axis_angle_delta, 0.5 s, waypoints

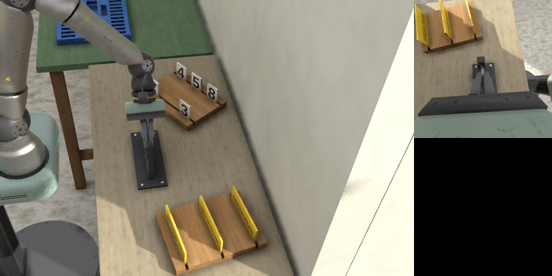R 422 -92 130, 0 -55 -83, -100 0 0, 5. Camera 348 -1098 1170, 17 68 -71, 98 -20 4

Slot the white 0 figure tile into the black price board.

position: 0.0 -0.1 -2.4; rotation: 0.29 -0.94 -0.17 0.1; gripper: 0.0
